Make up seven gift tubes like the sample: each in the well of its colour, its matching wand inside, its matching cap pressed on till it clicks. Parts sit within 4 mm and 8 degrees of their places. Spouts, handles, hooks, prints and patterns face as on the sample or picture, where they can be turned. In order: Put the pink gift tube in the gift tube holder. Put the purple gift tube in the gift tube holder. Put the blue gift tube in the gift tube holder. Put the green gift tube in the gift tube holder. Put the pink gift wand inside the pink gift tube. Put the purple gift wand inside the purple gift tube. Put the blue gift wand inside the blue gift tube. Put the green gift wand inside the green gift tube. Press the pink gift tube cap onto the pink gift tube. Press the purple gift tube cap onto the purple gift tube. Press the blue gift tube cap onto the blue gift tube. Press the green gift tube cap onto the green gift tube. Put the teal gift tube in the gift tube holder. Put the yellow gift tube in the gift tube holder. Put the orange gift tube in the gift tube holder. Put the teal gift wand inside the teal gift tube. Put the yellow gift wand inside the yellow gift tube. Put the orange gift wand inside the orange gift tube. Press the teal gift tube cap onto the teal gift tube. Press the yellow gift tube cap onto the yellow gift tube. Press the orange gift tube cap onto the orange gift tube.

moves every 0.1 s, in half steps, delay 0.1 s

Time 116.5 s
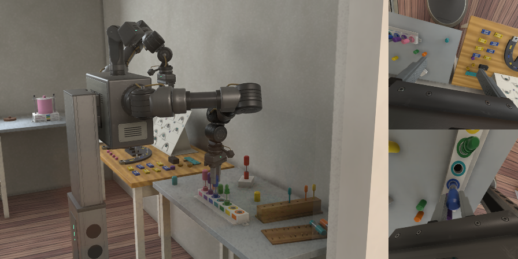C512 R516658707500600500445500416025e545561661 L461581784500600500455500589110e428501837

hold
hold
hold
hold
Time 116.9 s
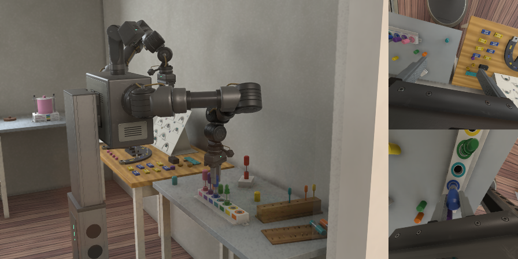C512 R516658707500600500445500417025e545561662 L461581784500600500455500589110e428501838

R498498504
hold
hold
hold
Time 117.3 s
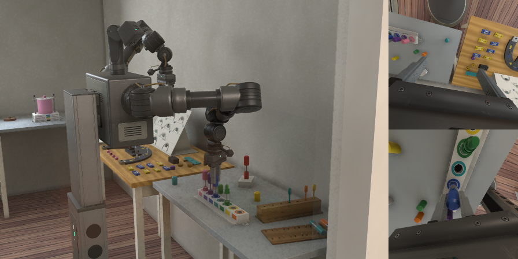C512 R516658708500600500445500417025e545561663 L461581784500600500455500589110e428501838

hold
R500502500
R500512500
R500522498
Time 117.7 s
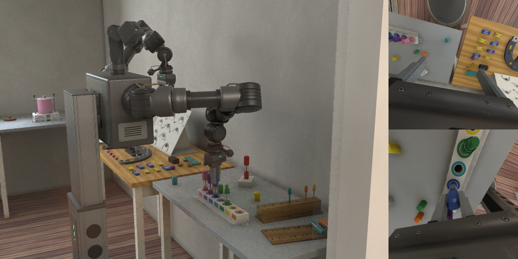C512 R516658707500600500445500417025e545561662 L461581784500600500455500589110e428501838

R500526498
R500532498
hold
R500528498
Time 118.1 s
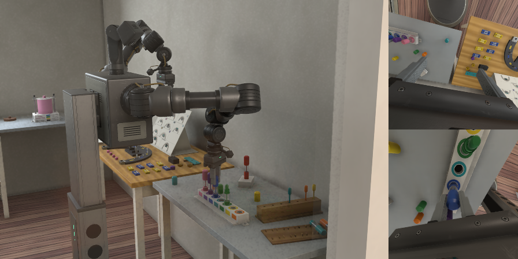C512 R516659707501600500445501416025e545563663 L460581784500600500455500589110e428501838

R502508498
R500490498
R500486500
R498486500
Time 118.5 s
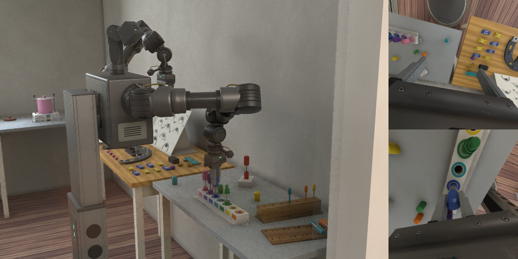C512 R516659707500600500445500417025e545561662 L461582784500600500455500589110e428501838

hold
hold
hold
hold
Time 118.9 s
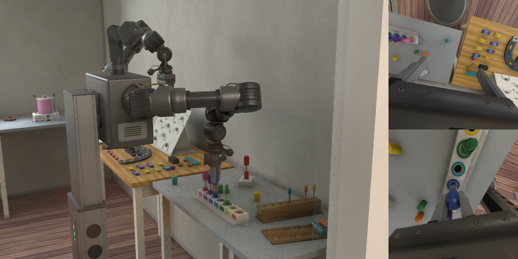C512 R516657707501600500445500417025e545561662 L460581784500600500455500589110e428501838

hold
R500510500
R500516500
R500514500
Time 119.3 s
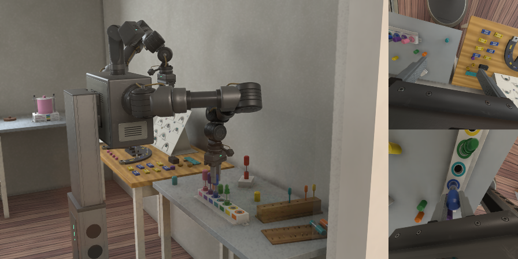C512 R516659707500600500445500417025e545562662 L461581784500600500455500589110e428501838

R500506500
hold
hold
R500504500500500500513
hold
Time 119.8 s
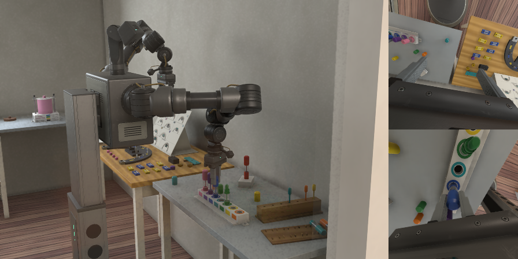C512 R516659707500600500445500416025e545563662 L461581784500600500455500589110e428501838

hold
hold
R500490500e500486500
R500474500e500470498
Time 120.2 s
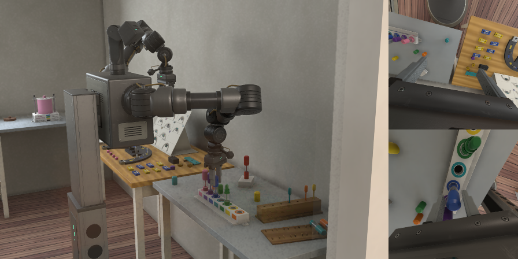C512 R516660707500600500445500416038e545562662 L461581784500600500455500589110e428501838

R500446504
R500416508
R505414526
R510442556
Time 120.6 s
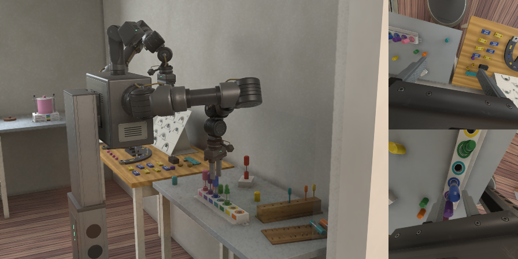C512 R516648708500600500445500416038e544551662 L461581784500600500455500589110e428501838

R515488583
R518528599
R518560601e495544590
R516578597e493556586
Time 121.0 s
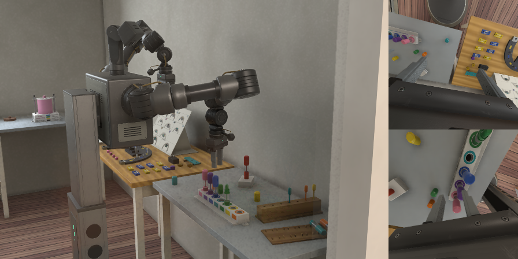C512 R518645722500600499445500417038e543551673 L461581784500600500455500589110e428501838

R515586585502500500500e485564581
R513594575
R510586554
R507568534
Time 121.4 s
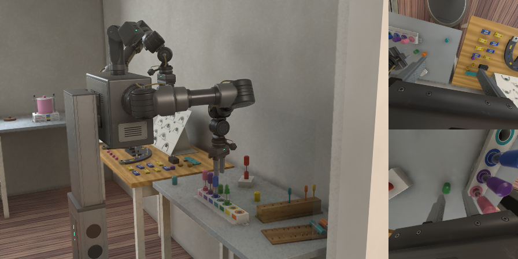C512 R521661739499600500445499417038e540563689 L461581784500600500455500589110e428501837

R503544514
R502520504
hold
hold
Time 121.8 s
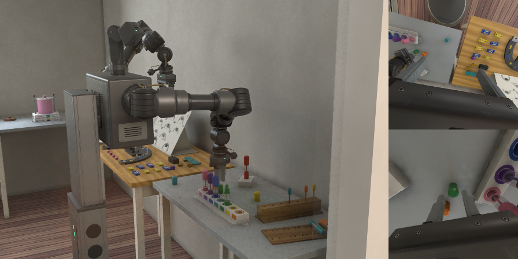C512 R522671744500600500445500416038e538570694 L461581784500600500455500589110e428501837

hold
R500526500
R500550498
R500558496
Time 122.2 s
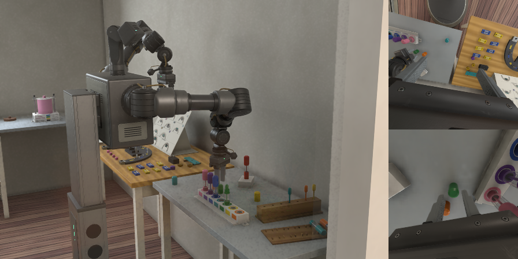C512 R522672744500600500445500416038e538571694 L461581784500600500455500589110e428501838

R500544498
R500526500
hold
hold
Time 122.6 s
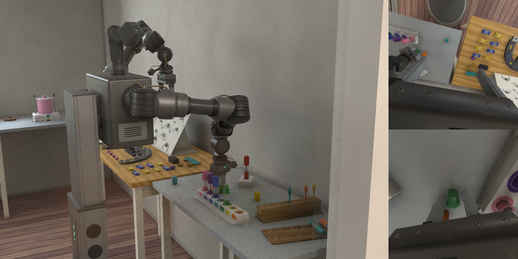C512 R522682743500600500445500417038e537578695 L461581784500600500455500589110e428501838

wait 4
R500500498
hold
hold
hold
R500500500500500500462
hold
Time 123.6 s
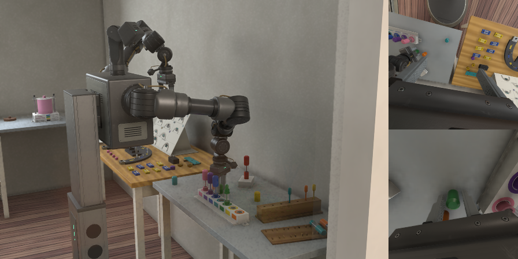C512 R522682743500600500445500416038e537578695 L461581784500600500455500589110e428501838

hold
hold
hold
hold
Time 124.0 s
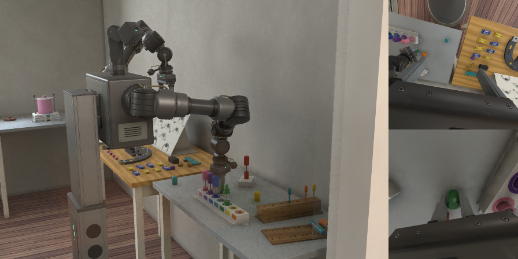C512 R522682743500600500445500416025e537578695 L461581784500600500455500589110e428501838

R500492498
R500478498
R500454492e508458490
R501428482
R501412464
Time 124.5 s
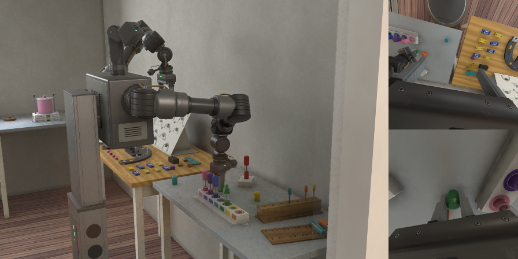C512 R522678743500600500445500416025e538575694 L461581784500600500455500589110e428501838

R502410446
R505416428
R507422418
R507430412
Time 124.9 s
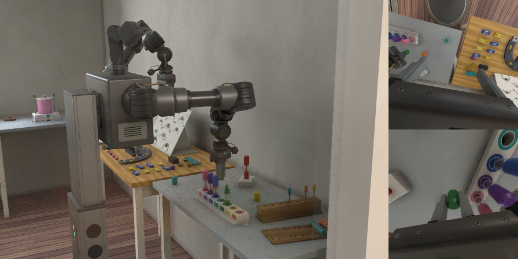C512 R523660733500600501445501416025e542562683 L461581784500600500455500589110e428501838

R505436408
R506444402e500452404
R506452398498500500500
R506462396
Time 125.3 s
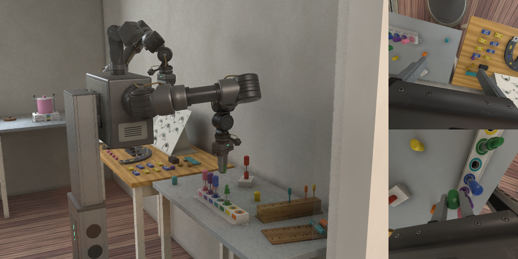C512 R525646713500600500445501416025e543550659 L461581784500600500455500589110e428501838

R506474392
R506496396
R506522406
R505540432
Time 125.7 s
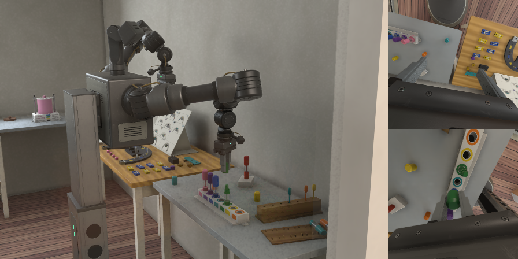C512 R526643693500600500445500416025e541550638 L461581784500600500455500589110e428501838

R503542462e495526466
R502532488
hold
hold
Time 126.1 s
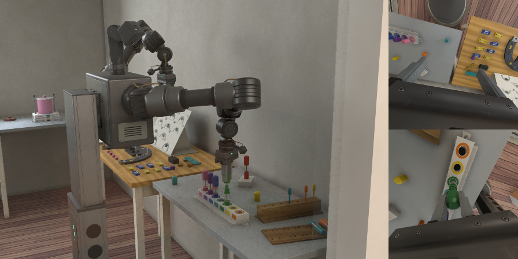C512 R527650685500600500445500416025e540554633 L461581784500600500455500589110e428501838

hold
hold
R502512498510500512500
R502522498519500527500
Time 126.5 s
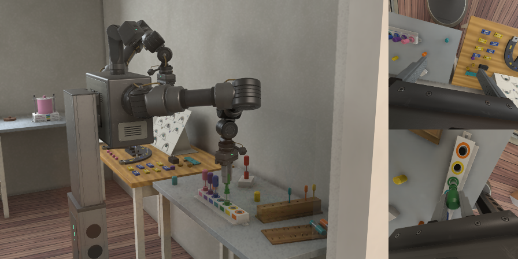C512 R526650686500600500445500416025e540555632 L461581784500600500455500589110e428501838

R504528496523500535500
R506524494523500533500
R506516496515500521500
R500508500
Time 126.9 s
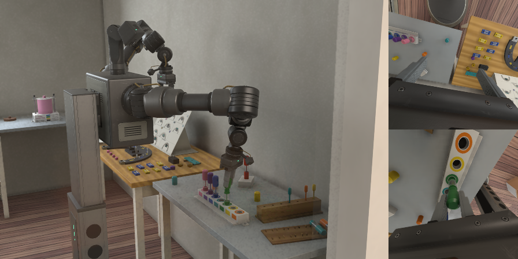C512 R527655685478597514445500416025e536561620 L461581784500600500455500589110e428501838

R494502506
R488502510498500498500
R490504508490500488500
R494508502483500475500
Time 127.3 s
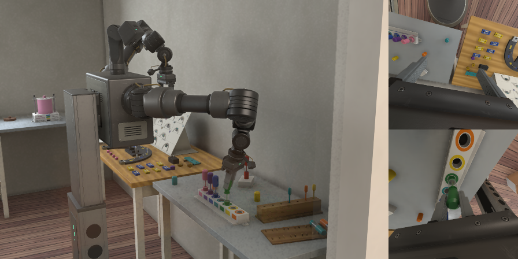C512 R527656686477596515445500416025e536561621 L461581784500600500455500589110e428501838

R500510500479500467500
R502510500479500467500
R502506500485500479500
R500502500e509492528
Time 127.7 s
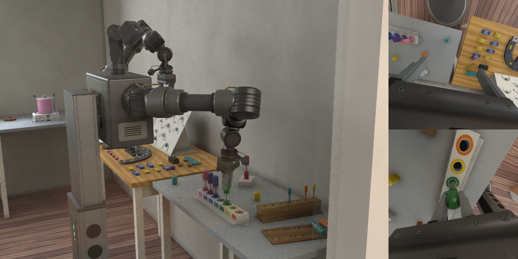C512 R526658686496600503445500416025e540561631 L461581784500600500455500589110e428501838

hold
hold
hold
hold
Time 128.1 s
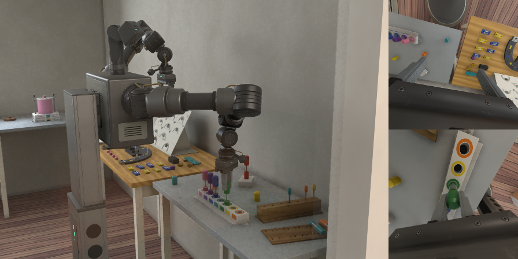C512 R526658686499600500445500417025e541560635 L461581784500600500455500589110e428501838

R500510500
R500522500
R502528498
R500532498
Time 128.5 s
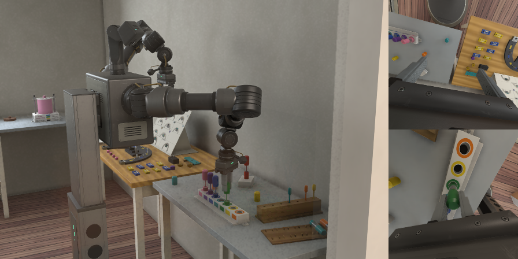C512 R526659686499600500445500416025e541561635 L460581784500600500455500589110e428501838

R500532496500500500500
R500528496
R502508496
R502490496
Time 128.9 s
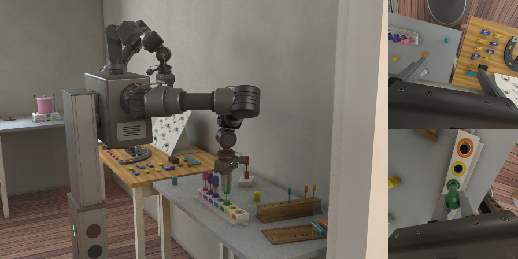C512 R526659686501600500445500416025e541561635 L460581784500600500455500589110e428501838

R502486498
R498486500
hold
hold
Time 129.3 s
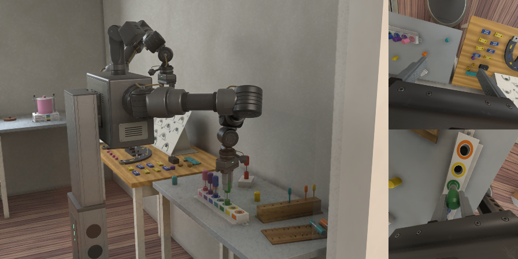C512 R527658686499600500445500416025e541560634 L461581784500600500455500589110e428501838

hold
hold
hold
hold
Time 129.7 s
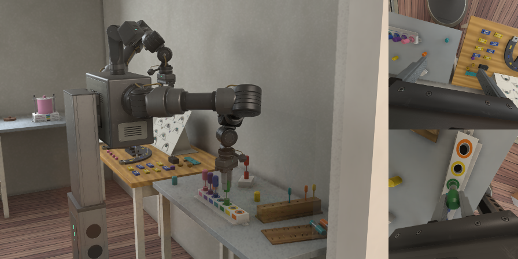C512 R526658686500600500445500416025e541560634 L461581784500600500455500589110e428501838

R500506500
R500512500
R500512500
hold
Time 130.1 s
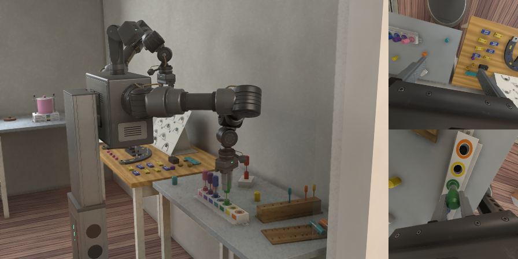C512 R526659686500600500445500416025e541561634 L461581784500600500455500589110e428501838

hold
hold
hold
R500500500500500500513
hold
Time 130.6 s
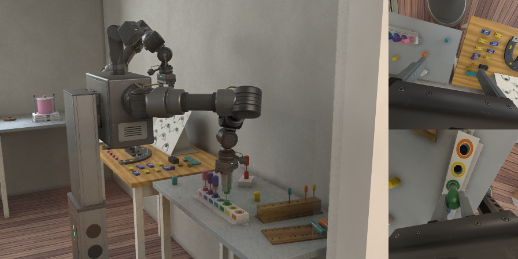C512 R526659686500600500445500416025e541561634 L461581784500600500455500589110e428501838

hold
hold
R500490500
R500472500
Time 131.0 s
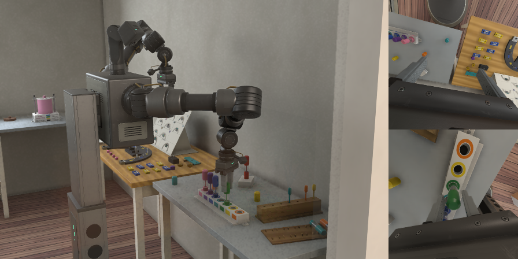C512 R526659686500600500445500416038e541561634 L461581784500600500455500589110e428501838

R502452500e496458492
R508434498
R522420493
R541408486
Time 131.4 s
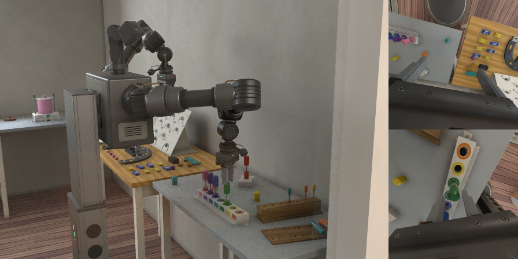C512 R528647685500600500445500416038e539552631 L461581784500600500455500589110e428501838

R549422482
R543454484
R528484489
hold
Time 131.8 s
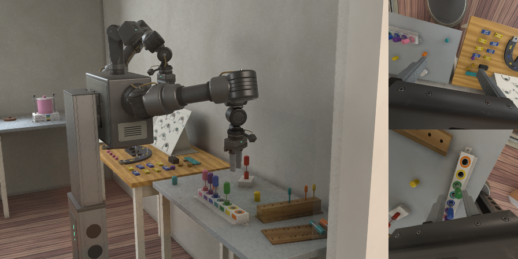C512 R536636682499600500445500416038e536546626 L461581784500600500455500589110e428501838

R504500500
hold
hold
hold
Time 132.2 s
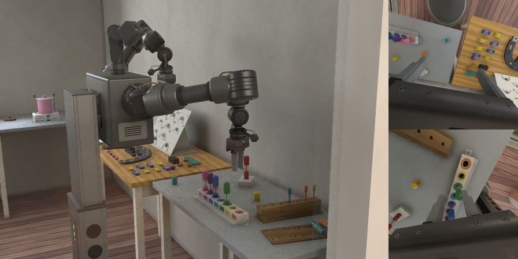C512 R537636682500600500445500416038e536546626 L461581784500600500455500589110e428501838

hold
B500500502
B500500506
B500500513
B500500521
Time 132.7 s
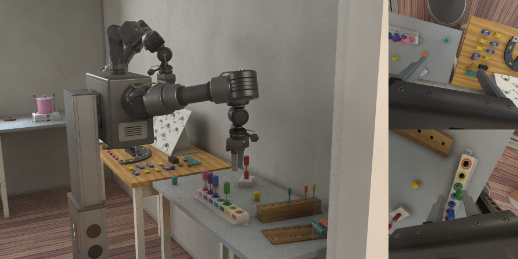C512 R537636683500600500446500416038e537546626 L460581784500600500454500589110e427501838

L498500502 B500500528
R500498504 B500500535
B500500541
B500500547
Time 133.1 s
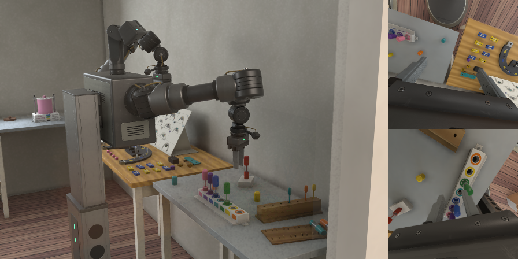C512 R539636693500600500452500412038e543546637 L455581788500600500448500585110e418501839

L498500502 B500500552
B500500558
B500500564
R498500502 B500500569
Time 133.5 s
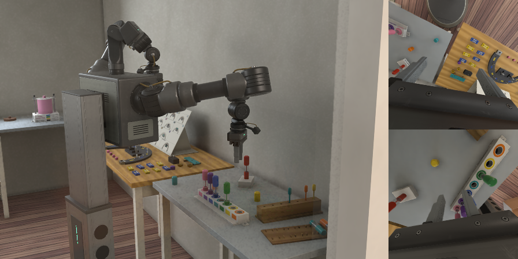C512 R540636714500600500466500406038e552546658 L442581795500600500435500576110e398501840

B500500573
L498500500 B500500576
B500500579
B500500583
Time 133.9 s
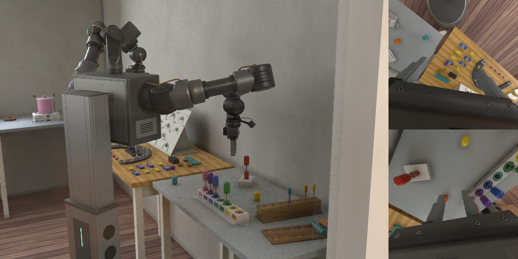C512 R536636742500600500486500401038e560546691 L424581801500600500421500561110e371501836

B500500585
B500500587
B500500586
B500500587
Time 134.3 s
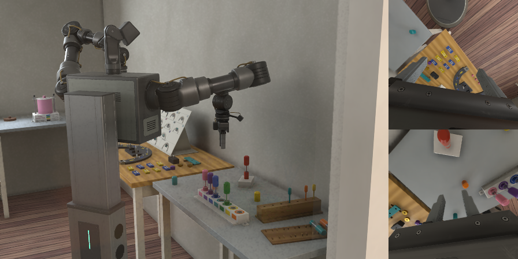C512 R523636778500600500514500401038e559546740 L398581803500600500407500537110e335501819

B500500587
B499500586
B499500586
B500500584
